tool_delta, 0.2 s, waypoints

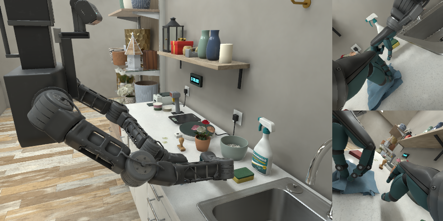R 176 621 949, -9 87 49, -17 -50 85, 23, tips 13 19 125, 15 71 125, 6 43 75, -10 40 67. L 79 632 904, 26 96 10, -89 28 -35, 0, tips 15 -39 124, 21 -54 126, 4 -55 126, -13 -51 122. Base. Camera 1571, 0 33 94, 100 0 0

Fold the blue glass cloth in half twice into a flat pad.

R507503479505497507499t502502500i500500500m500500500r500500500 L479493469499500501504t500502501i500497500m500499500r500495500 B500500500
